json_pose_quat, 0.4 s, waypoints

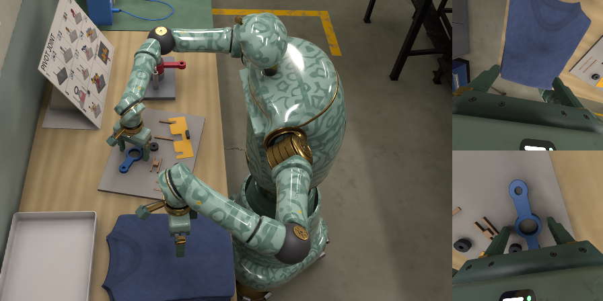R 541 -11 829, 0 -1 -100, 84 -54 0, 79. L 438 415 1024, 0 0 -100, 0 -100 0, 110. Base. Camera 500 1082 2164, -15 -62 -77, -99 15 7
{"right": {"position": [0.541, -0.011, 0.829], "rotation": [0.003, 0.877, 0.481, -0.001], "gripper": 0.079}, "left": {"position": [0.438, 0.415, 1.024], "rotation": [0.000, 1.000, 0.001, 0.000], "gripper": 0.110}, "base": [0.000, 0.000, 0.000]}

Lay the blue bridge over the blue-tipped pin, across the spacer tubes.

{"right": {"position": [0.541, -0.012, 0.829], "rotation": [0.001, 0.876, 0.483, 0.004], "gripper": 0.039}}
